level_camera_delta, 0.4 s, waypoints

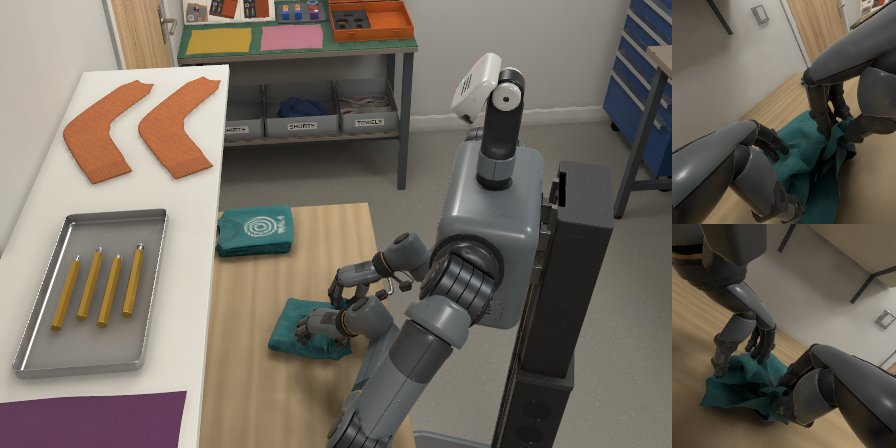R -3 1205 1143, -31 95 -11, -95 -31 1, 1, tips 17 38 123, 24 55 125, 6 56 126, -13 48 122. L -45 1223 1061, -7 98 19, 91 14 -40, 60, tips 17 -8 124, 27 -85 125, 6 -85 125, -16 -86 121. Base. Camera 1273, -1 64 77, 100 2 0

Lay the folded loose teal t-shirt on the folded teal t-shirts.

R500500500500500500499t505536481i498476489m500484492r500500499 L511498496500500500501t500500500i500500500m500500500r500500500 B500500500
